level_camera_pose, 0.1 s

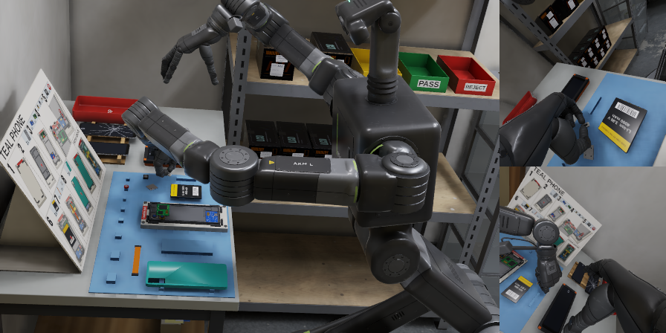R -77 632 1550, 0 100 0, -99 0 -11, 96, tips 15 -12 123, 21 106 124, 4 106 125, -13 107 122, -28 104 102. L -117 859 1471, 0 100 0, -38 0 -93, 0, tips 18 -35 106, 19 -54 108, 7 -44 67, -10 -41 59, -22 -40 54. Base. Camera 886, 5 48 87, 99 -11 0
R481658638500600500401500489096t500500500i500500500m500500500r500500500l500500500 L471715618500600500462500407000t500500500i500500500m500500500r500500500l500500500 B500500500

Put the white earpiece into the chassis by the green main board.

R481658637 L471714615500600500478500403000t500497499i501504498r500499499
